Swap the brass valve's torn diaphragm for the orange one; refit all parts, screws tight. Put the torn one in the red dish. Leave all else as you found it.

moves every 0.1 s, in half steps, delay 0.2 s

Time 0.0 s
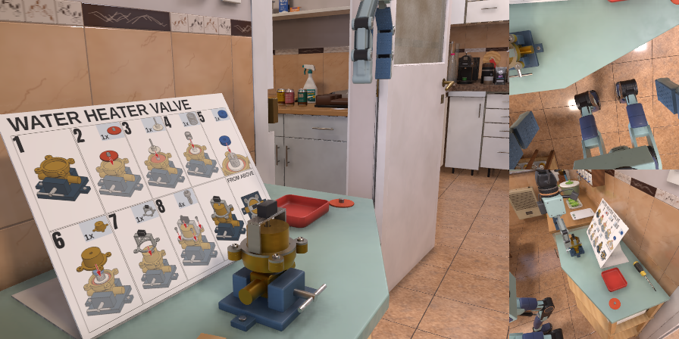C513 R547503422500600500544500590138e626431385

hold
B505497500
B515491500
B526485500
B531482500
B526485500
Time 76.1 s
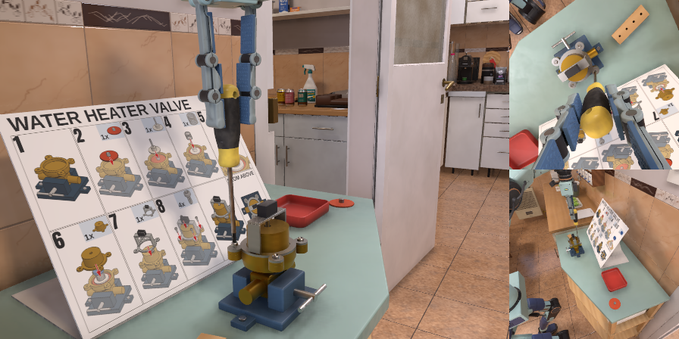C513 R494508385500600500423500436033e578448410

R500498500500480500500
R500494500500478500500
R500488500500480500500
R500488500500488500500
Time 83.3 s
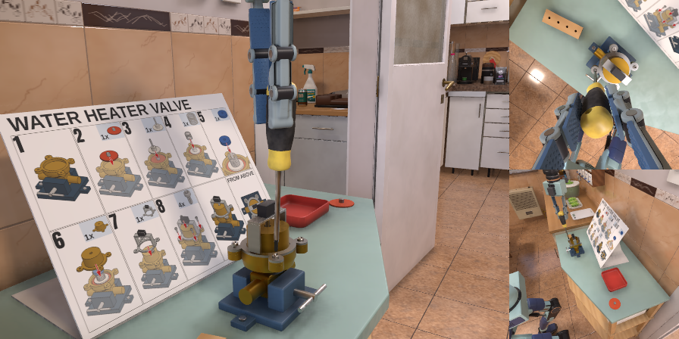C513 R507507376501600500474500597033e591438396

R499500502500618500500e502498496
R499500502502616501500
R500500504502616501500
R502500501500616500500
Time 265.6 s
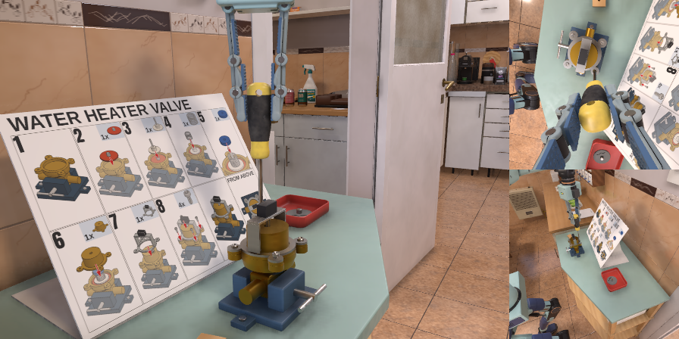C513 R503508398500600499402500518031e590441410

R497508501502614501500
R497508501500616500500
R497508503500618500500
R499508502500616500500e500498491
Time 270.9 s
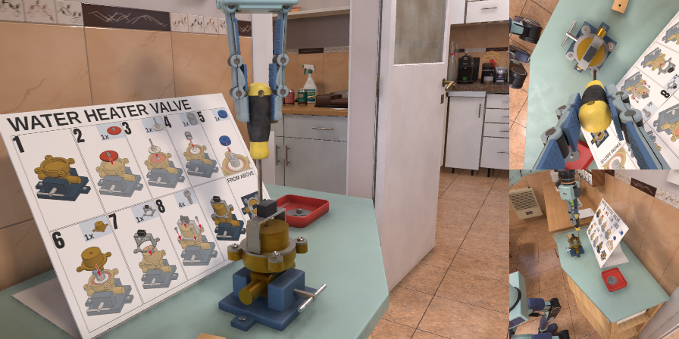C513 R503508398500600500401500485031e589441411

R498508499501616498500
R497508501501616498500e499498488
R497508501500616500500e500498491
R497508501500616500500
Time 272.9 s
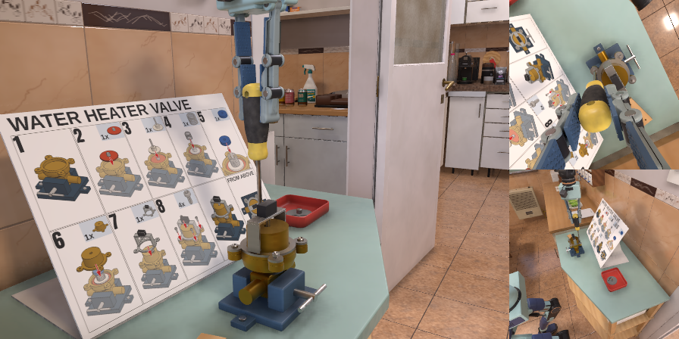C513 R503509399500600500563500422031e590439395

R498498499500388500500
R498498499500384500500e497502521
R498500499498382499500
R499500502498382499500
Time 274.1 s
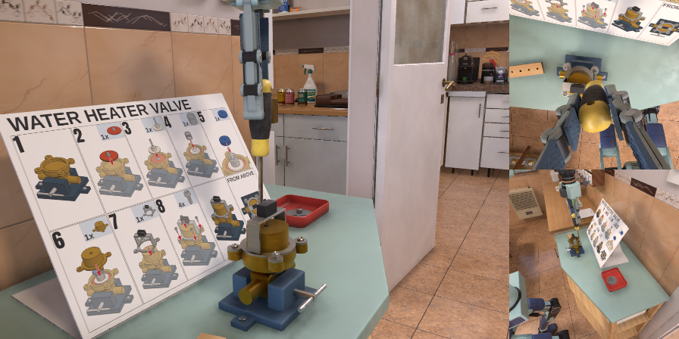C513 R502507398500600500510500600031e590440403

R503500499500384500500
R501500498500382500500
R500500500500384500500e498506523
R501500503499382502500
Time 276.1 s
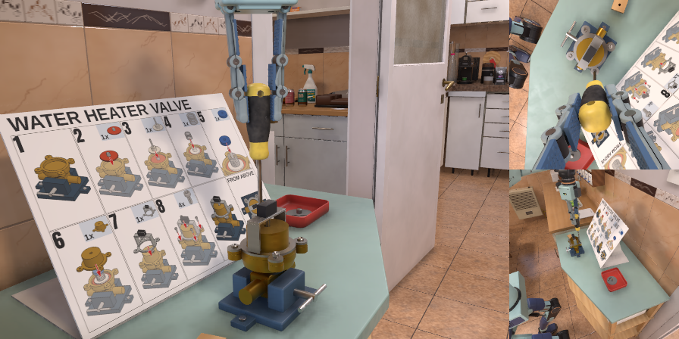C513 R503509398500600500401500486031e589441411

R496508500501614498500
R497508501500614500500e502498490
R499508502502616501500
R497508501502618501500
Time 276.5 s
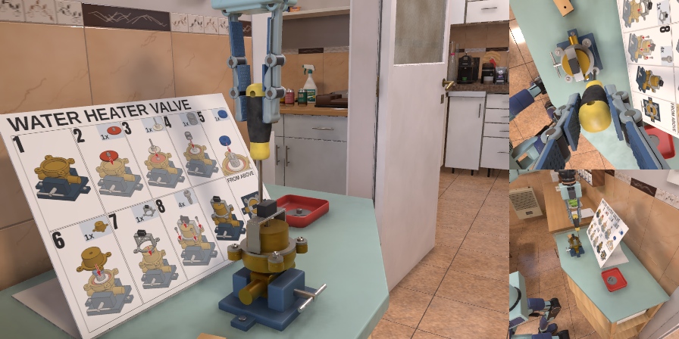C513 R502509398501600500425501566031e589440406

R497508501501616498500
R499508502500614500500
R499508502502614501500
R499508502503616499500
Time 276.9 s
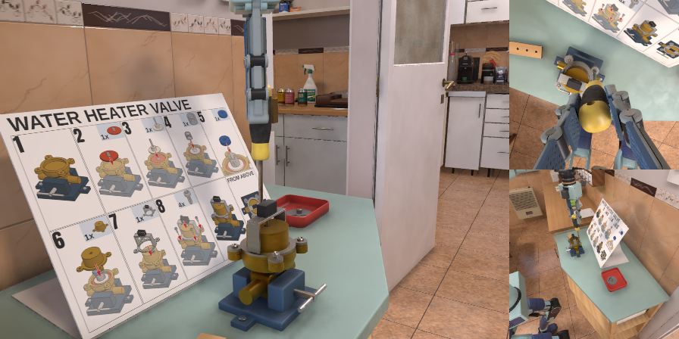C513 R502509398500600499502501600031e589440403

R499508502501616498500
R501508503500616500500
R502508501500618500500
R500508500501616498500
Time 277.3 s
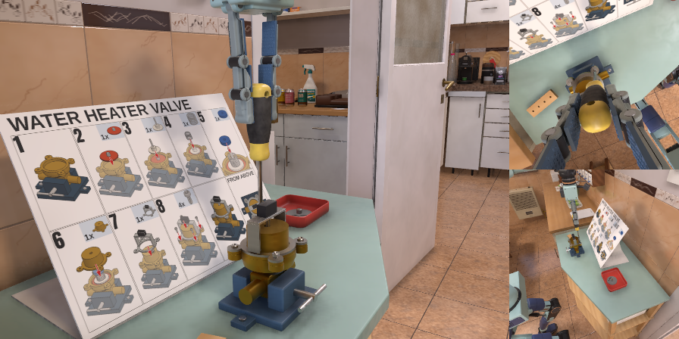C513 R502509398500600500577500564031e589439400

R500508500501614498500
R502508501500614500500
R502508501500616500500
R501506498501608498500
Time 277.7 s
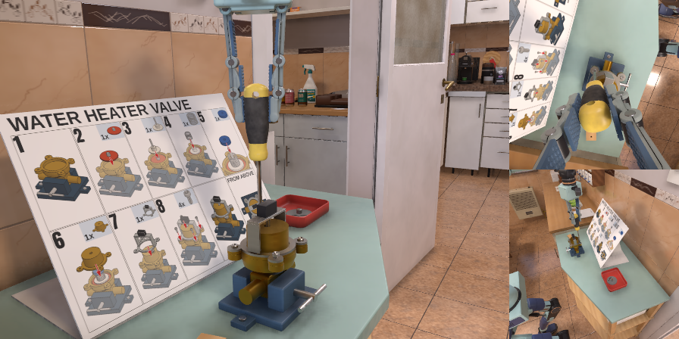C513 R502509399500600500598500482031e590439397

R499498497501566498500
R501490498500516500500
R500490500500456500500
R499494502500406500500
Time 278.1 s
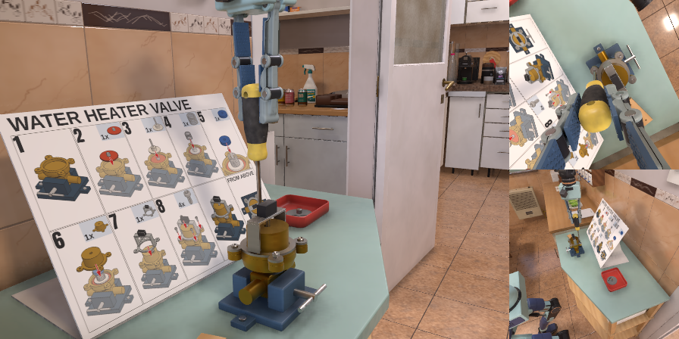C513 R502509398500600500563500422031e590439395

R497500501500386500500e498502519
R498500499498384499500
R500500500498384499500
R498500499500384500500
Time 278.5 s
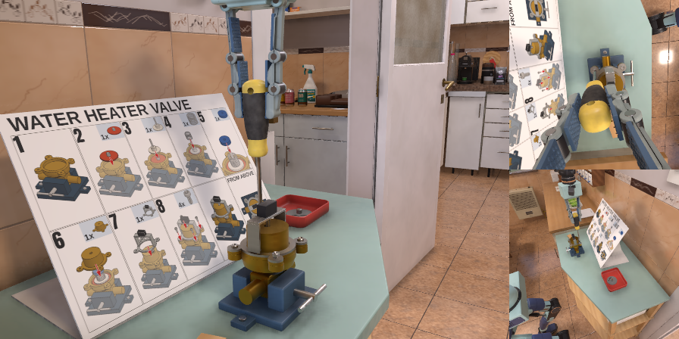C513 R502508398500600500595500469031e590439397

R498500499499382502500
R500500500498382499500
R500500500498382499500
R499500497500384500500
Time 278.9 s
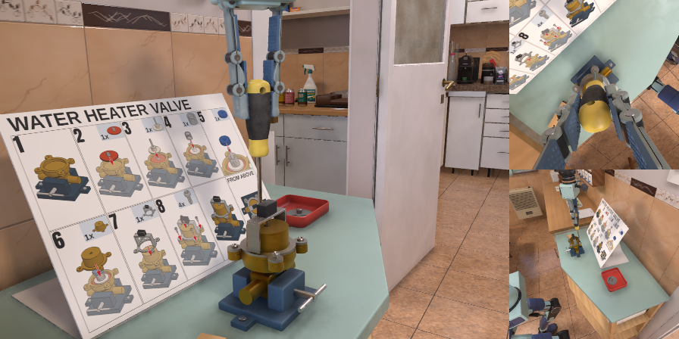C513 R502507398500600500584500555031e590439400

R501498498500382500500
R503500499500384500500
R500500500500382500500
R501500498500382500500
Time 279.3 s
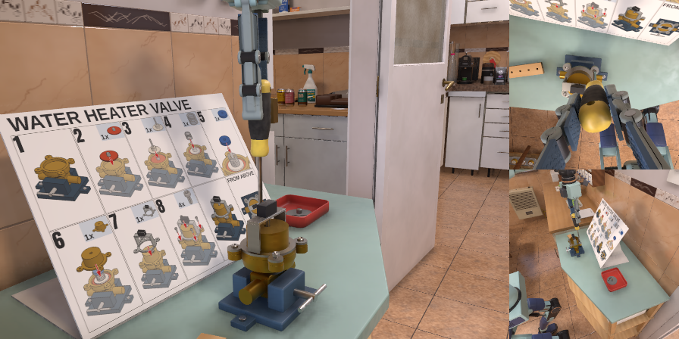C513 R502507398500600500510500600031e589440402

R501500498498384499500e501504522
R502500501498384499500
R502500501500382500500
R501500498499382502500
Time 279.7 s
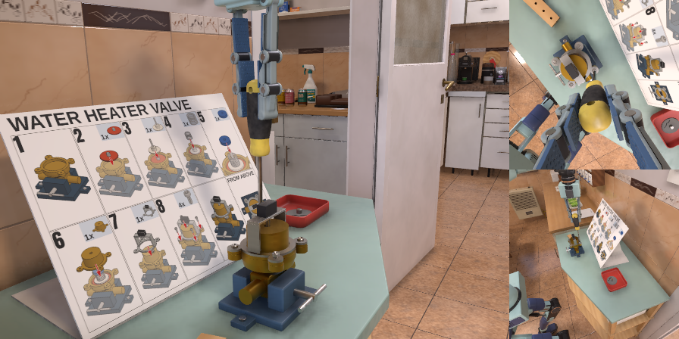C513 R502507398500600500428500569031e589440406

R502500501499382502500
R501500503500392500500
R500500500500432500500
R501498498500478500500
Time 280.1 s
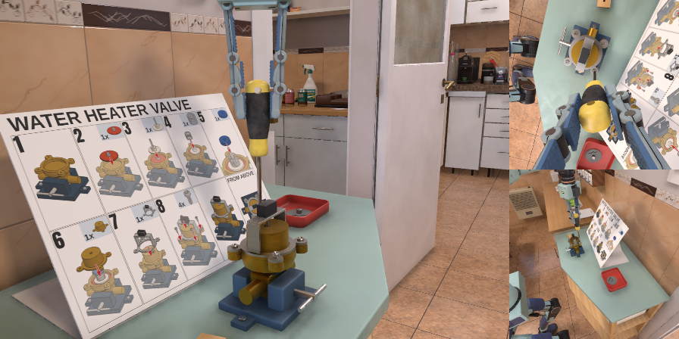C513 R503508398500600500401500487031e589441410

R502498501500496500500
hold
hold
R500502500500464500500
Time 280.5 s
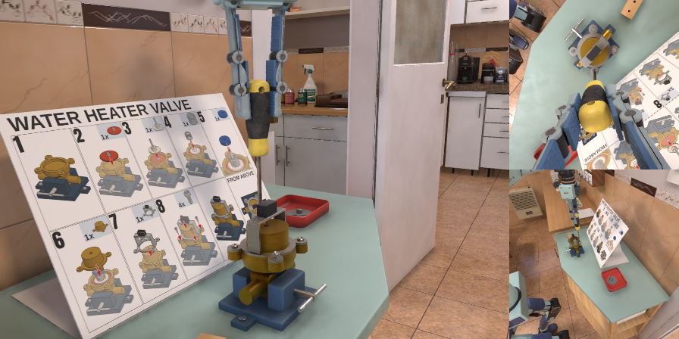C513 R503507398500600500409500458031e589442412

R499504502500432500500e495510522
R499510502
R499514502500504500500
R499510497500554500500
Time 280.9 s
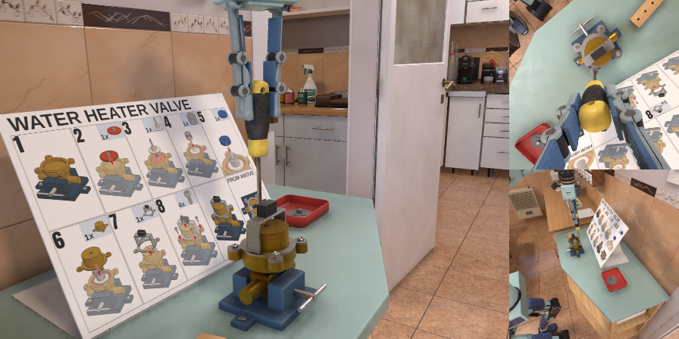C513 R503508398500600500424500435031e589443414

R499508497500594500500
R499508497501612498500
R498508499500616500500
R498508499500616500500
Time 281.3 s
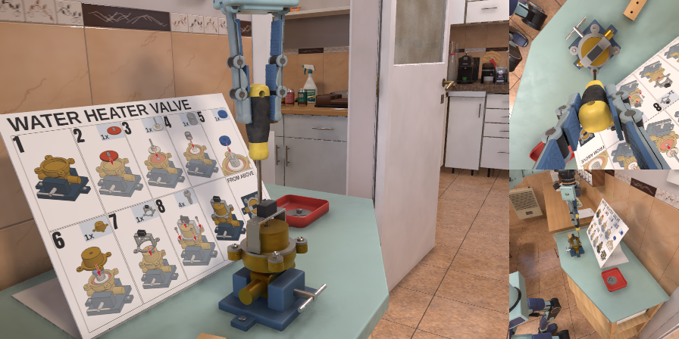C513 R503509398500600500407500464031e589442412

R496508498500614500500
R496508498501616498500
R496508500500614500500
R497508501502616501500
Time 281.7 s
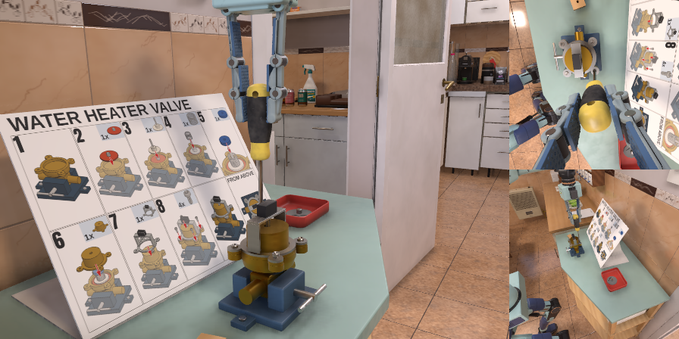C513 R503509398500600500413500549031e589441407

R497508501502616501500
R497508501502614501500
R499508502500616500500
R499508502500616500500
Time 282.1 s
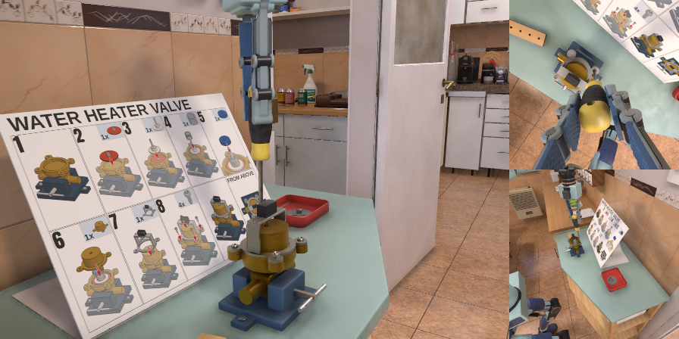C513 R502509398500600500480500598031e589440403

R499508502502616501500
R499508502503616499500
R499508502501616498500
R499508502500616500500
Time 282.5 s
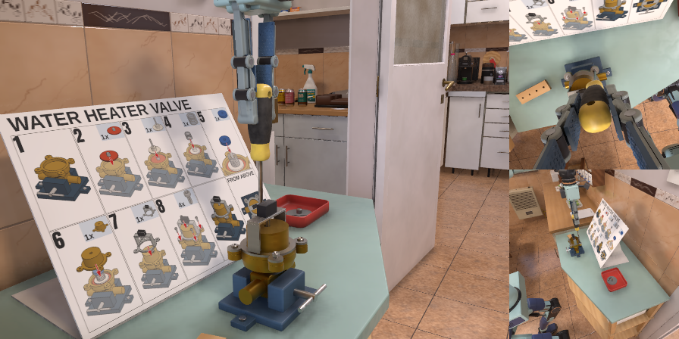C513 R502509398500600499562500579031e590439400

R500508500503616499500
R500508500503614499500e501498494
R502508501500614500500
R501508503500618500500
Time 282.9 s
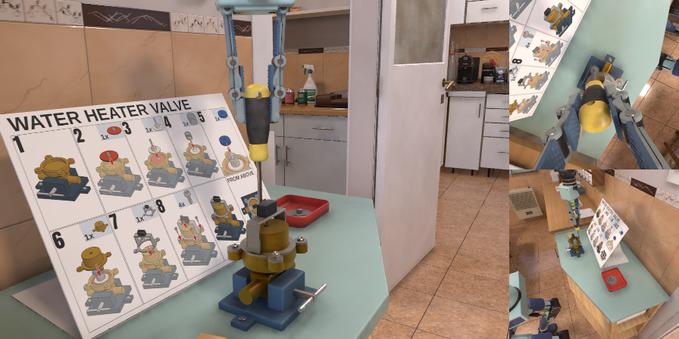C513 R502509398500600500600500503031e589439397

R500506500501610498500
R501500498503566499500
R501492498500516500500
R500490500500456500500
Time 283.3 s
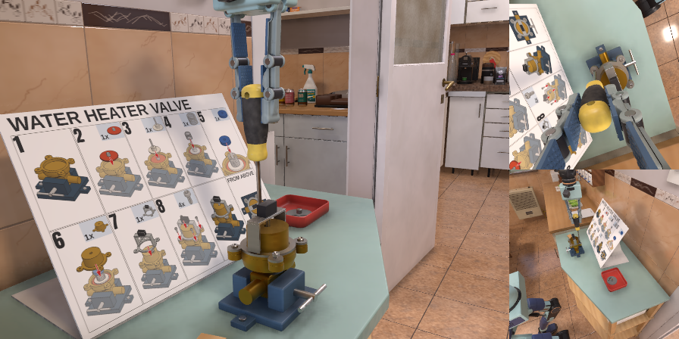C513 R502509399500600499569499427031e590439396

R499494502500406500500
R497498501500386500500
R498500499500384500500
R498500499498382499500
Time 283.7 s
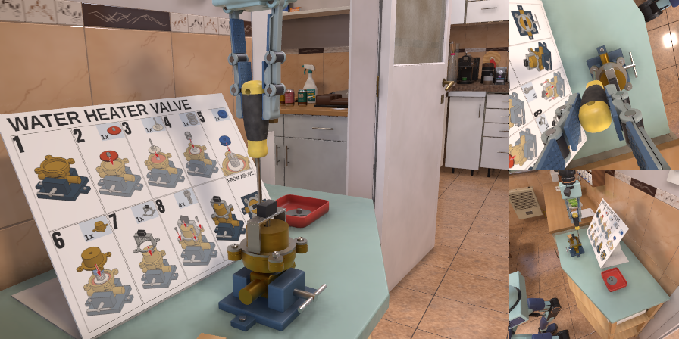C513 R502508399500600500586500449031e590439396

R498500499498384499500
R500500500498384499500
R501500498500384500500
R501500498500382500500
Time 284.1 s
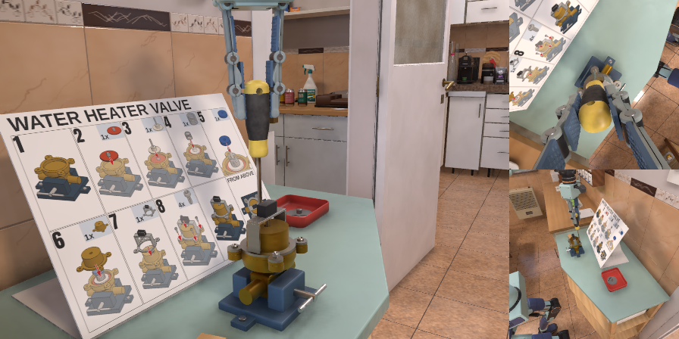C513 R502508399500600500594500535031e589439399

R501500498500384500500
R500500500498384499500
R501498498498382499500e499504522
R501500498500382500500
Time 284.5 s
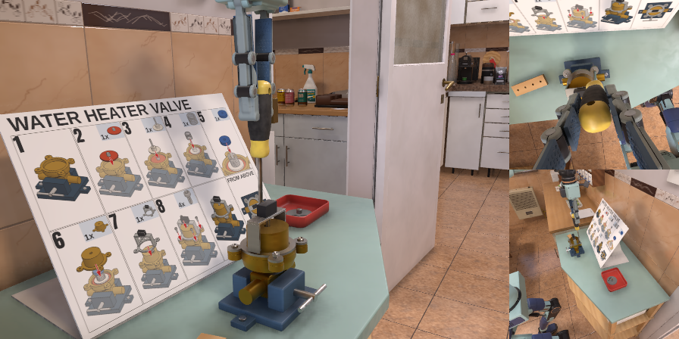C513 R502508398500600500533500595031e589439401

R500500500500382500500
R501500498498384499500
R502500501498384499500
R502500501499382502500
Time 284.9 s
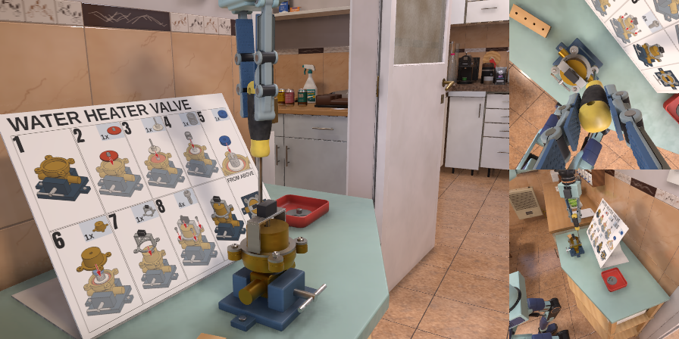C513 R502508398500600500445500584031e589440405

R500500500499384502500
R502500501500382500500
R502500501500392500500
R500500500500432500500e496506518
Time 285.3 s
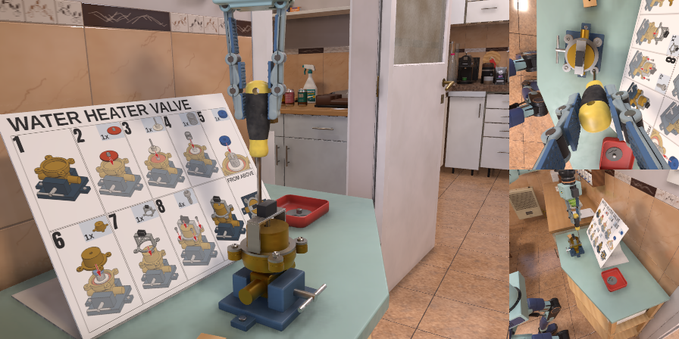C513 R502508398500600500400500509031e589441409

hold
hold
R501498498500500500500
R500498500500492500500
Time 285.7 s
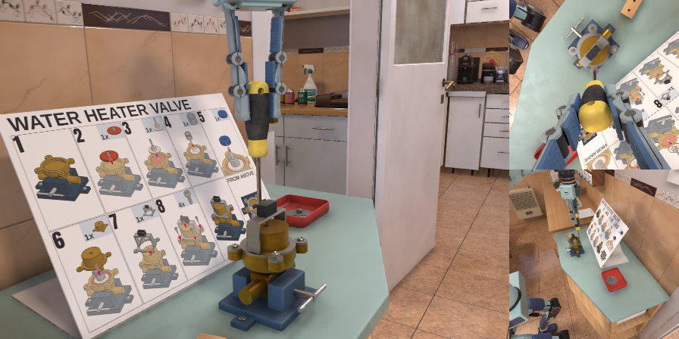C513 R502508398500600500409500458031e589442412

R502500501500462500500
R504502502498436499500
R502508501498458499500
R500514500500502500500
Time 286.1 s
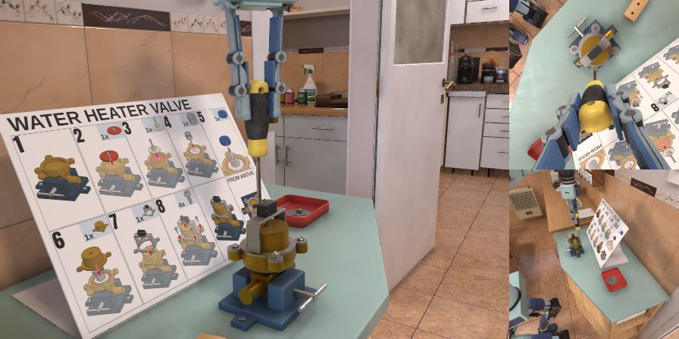C513 R503508398500600500415500447031e589442413

R501510498500554500500
R501506498500594500500
R498506499501612498500
R498506499501612498500
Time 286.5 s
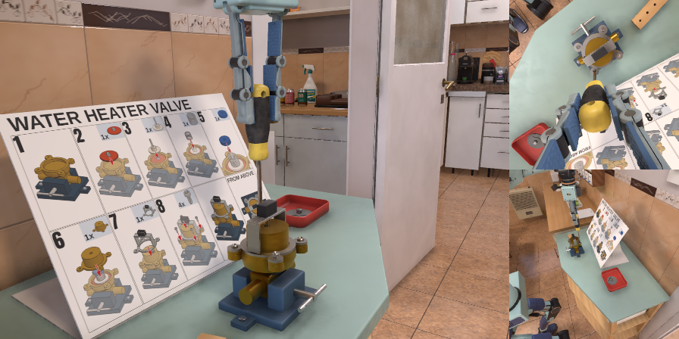C513 R503509398500600500416500446031e589442413

R498506499500614500500
R498506499500614500500
R498506499501614498500
R498506499501616498500
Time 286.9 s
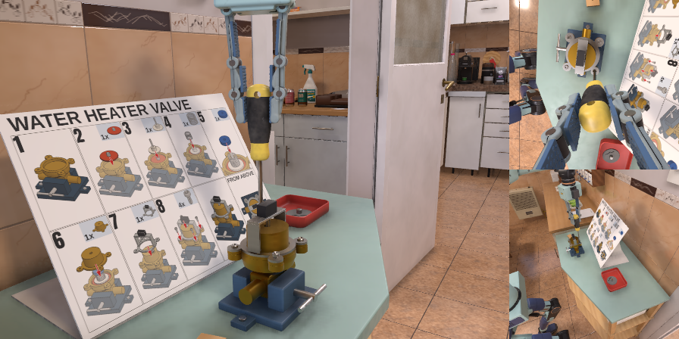C513 R503509398500600499404500528031e590440408

R500506500500612500500
R500506500500614500500
R497506501501614498500
R497506501501614498500
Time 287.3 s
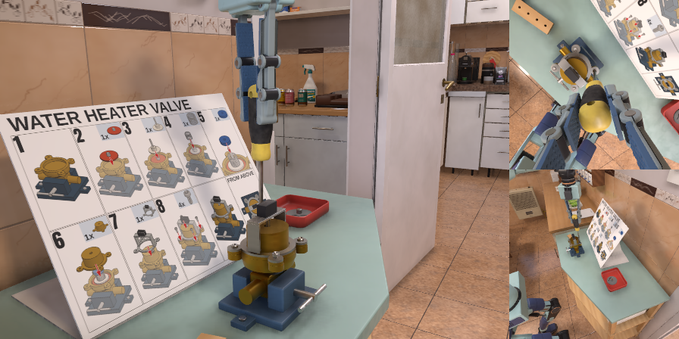C513 R503509398500600500458500591031e590439404

R499506502500614500500
R502506501500612500500
R500506500501614498500
R500506500501614498500e498502495
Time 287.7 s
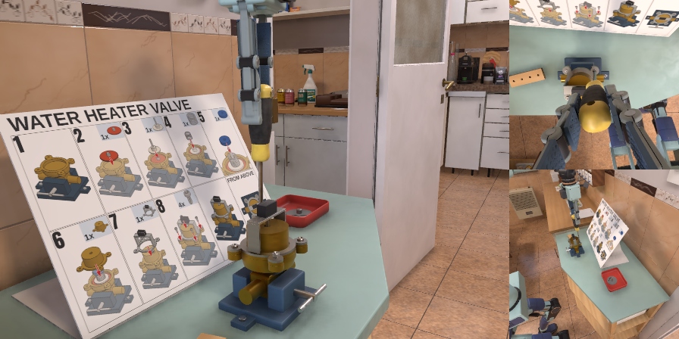C513 R502509398500600500541501591031e590439401

R499506502500614500500
R501506503500610500500
R500506500500586500500
R500506500500556500500
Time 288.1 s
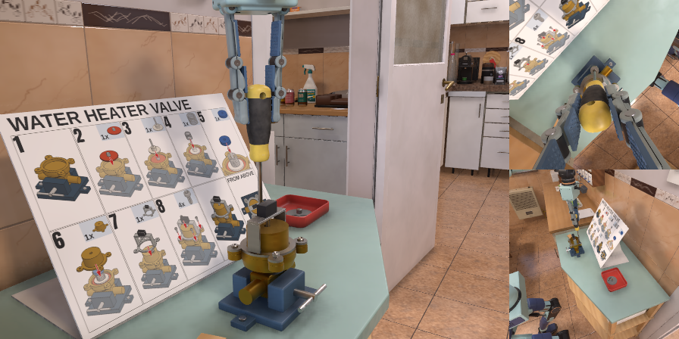C513 R502509398500600500596500529031e590439399

R500506500500530500500
hold
hold
R499490502498494499500
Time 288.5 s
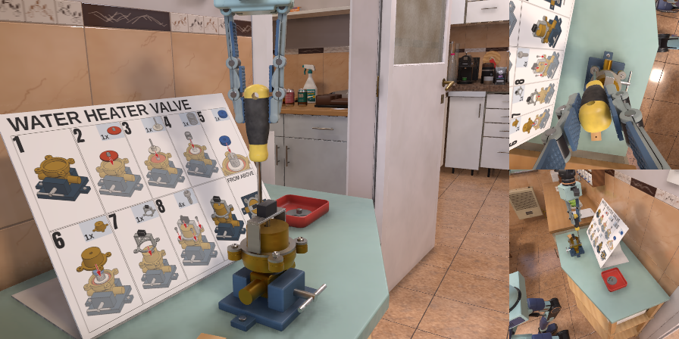C513 R502509398500600500599500485031e590439397

R497478501498478499500
R486474496500440500500
R472488490500404500500
R458498475500388500500
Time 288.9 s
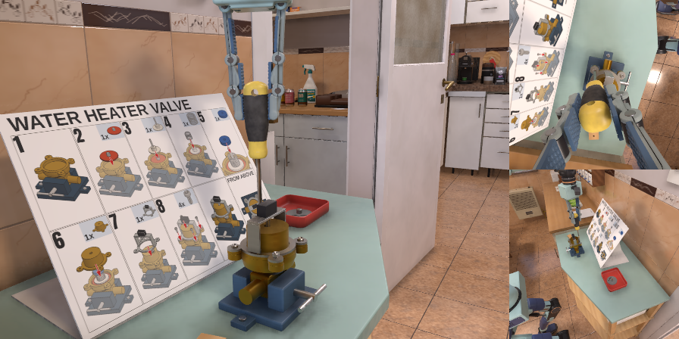C513 R502507398500600499600500492031e590439398

R458498462500386500500
R471498446500388500500
R485500434499386502500
R509500434499388502500
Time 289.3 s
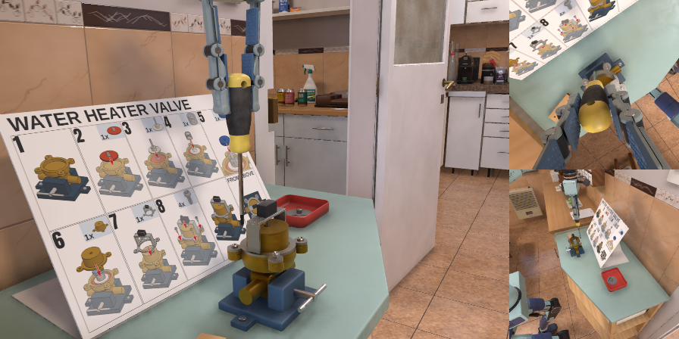C513 R495505393501600500576500566031e581444399

R531498439499388502500
R546498455498386499500
R553500475498386499500e542478514
R547506492498388499500e539480520
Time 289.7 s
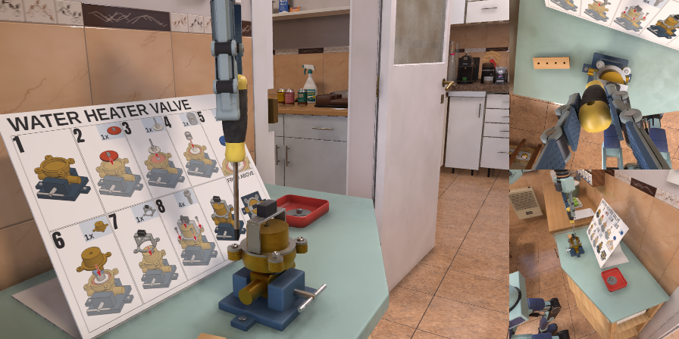C513 R496505379500600500498500600031e582443397

R539506500500394500500
R522504501500436500500
R506500501501478498500
R500500500
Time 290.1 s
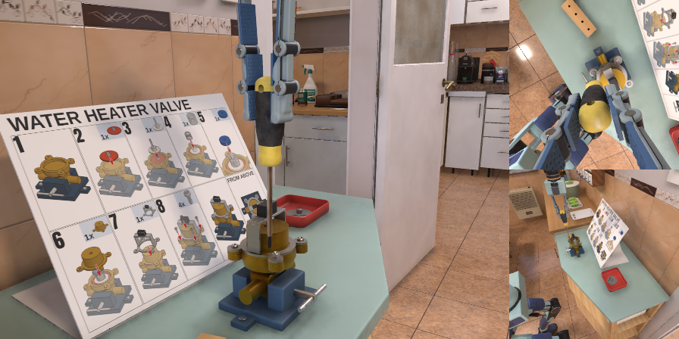C513 R506506376499600500424500564031e591439400

hold
hold
hold
R500504500500462500500
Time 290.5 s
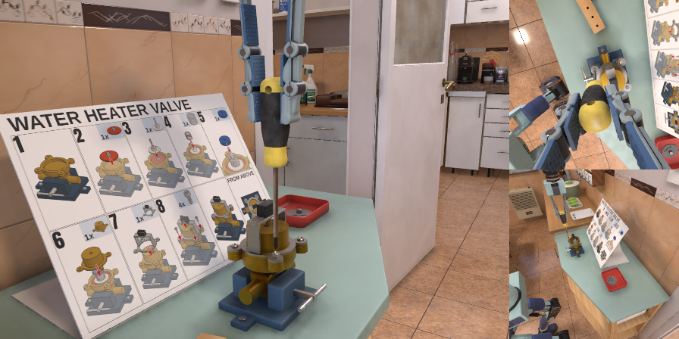C513 R507506376500600500418500557031e591439401

R500508500500432500500
R499512502
R500514500500504500500
R500510500500556500500
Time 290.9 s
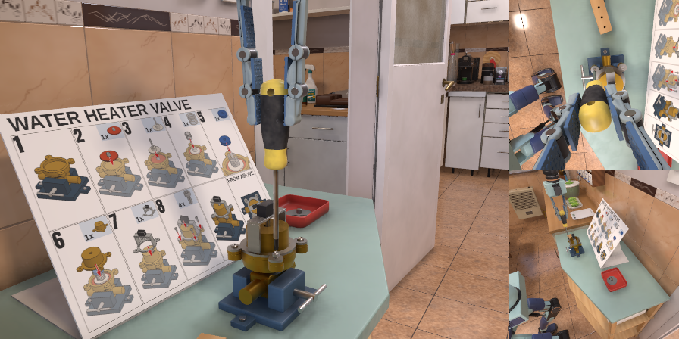C513 R507507376500600500406500533031e591439402

R499510502500596500500
R497508501500612500500
R497508501501620498500
R498508499501620498500
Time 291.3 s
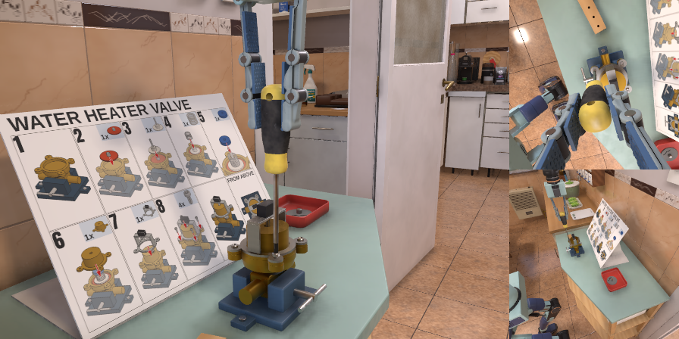C513 R507508376500600500422500563031e591438400

R500508500500618500500
R500508500502616501500
R499508502501618498500
R499508502501616498500
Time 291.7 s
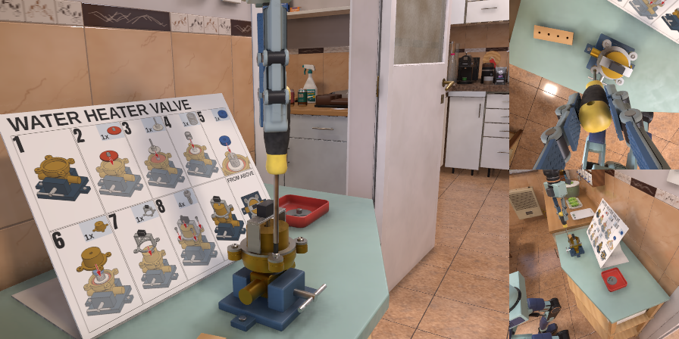C513 R507508376500600499501501600031e592438397

R499508502500618500500
R502508501501618498500
R500508500501618498500
R502508501501618498500
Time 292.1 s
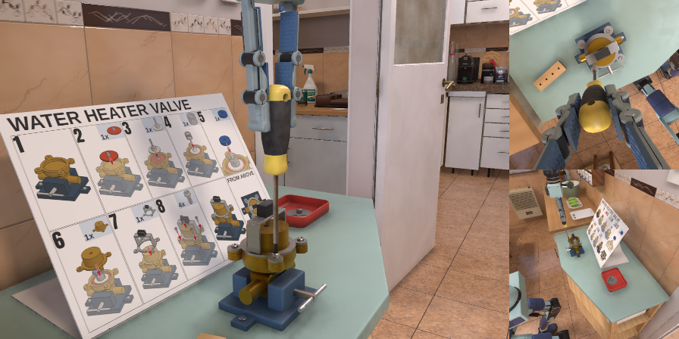C513 R507508377500600499578501563031e593437394

R502508501501618498500
R502508501501620498500e502500496
R500506500501612498500
R500498500501570498500
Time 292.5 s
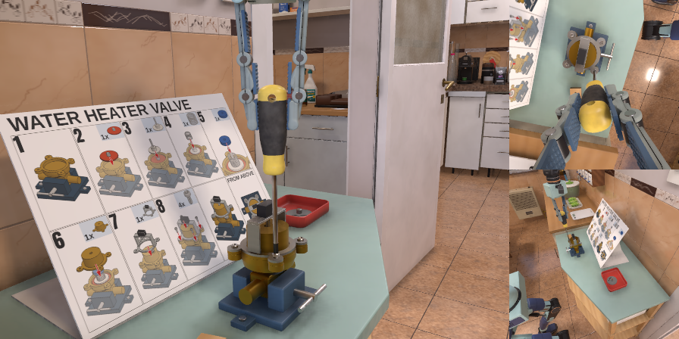C513 R507508377500600499598500480031e594437391

R500490500500516500500
R500490500500456500500
R500494500500408500500
R498500499500386500500
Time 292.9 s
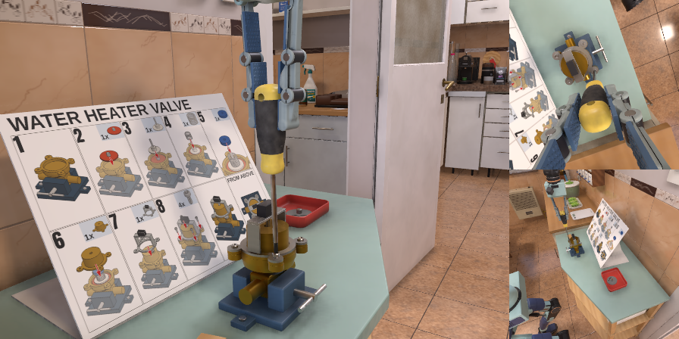C513 R507508377500600500576500435031e594437391

R500500500500384500500
R500498500500386500500
R498500499500382500500
R498500499500382500500
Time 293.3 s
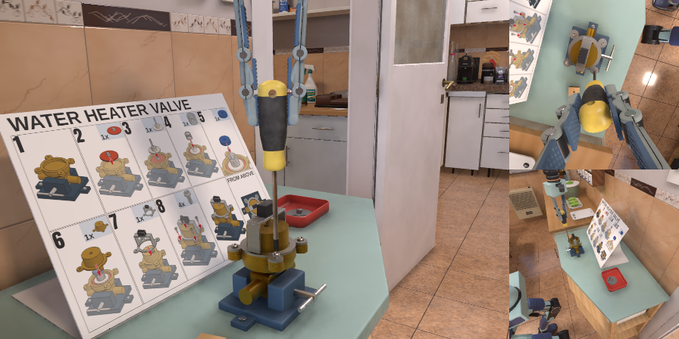C513 R507507377500600500600500507031e593437393

R500500500500382500500
R501500498498384499500
R501500498500384500500
R500500500500382500500
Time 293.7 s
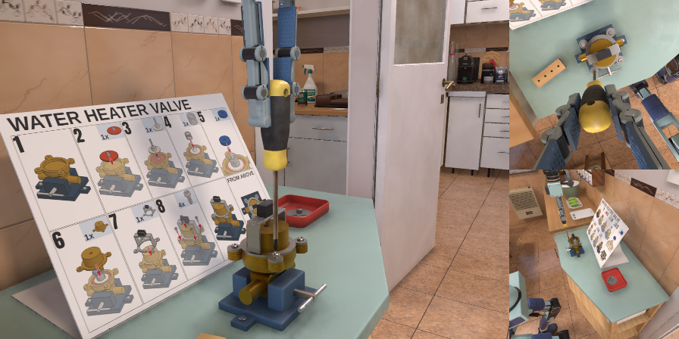C513 R507507377500600500556500583031e593437395

R501500498500382500500e496504520
R500500500500384500500
R502500501500384500500
R503498499500382500500
